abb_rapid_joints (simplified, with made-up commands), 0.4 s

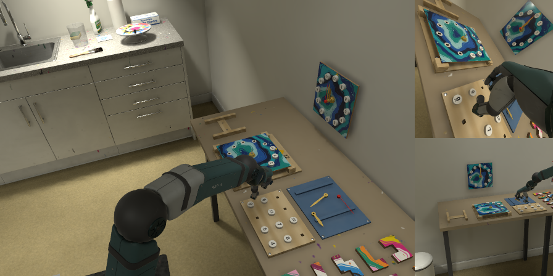R joints 58 16 101 25 -1, 378 -504 69, 0 0 -100, 54 -84 1, 19, tips 17 23 106, 17 70 108, 7 44 74. Torso joints 423. Base. Camera -280 -183 872, 77 -18 -61, -29 -95 -9
MoveAbsJ [58.2,16.0,101.0,24.7,-1.0], v10, fine, tool0;
g_MoveTo 19.1;
Set_thumb [16.7,23.0,106.4];
Set_index [16.8,70.5,107.9];
Set_middle [6.5,43.8,74.3];
Set_torso [422.8];
Set_base [0.0,0.0,0.0];

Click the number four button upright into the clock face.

MoveAbsJ [62.4,6.5,113.4,21.9,-1.0], v200, fine, tool0;
g_MoveTo 19.5;
Set_thumb [16.7,23.2,106.4];
Set_index [16.8,70.3,107.8];
Set_middle [6.5,43.8,74.4];
Set_base [0.1,0.0,0.0];
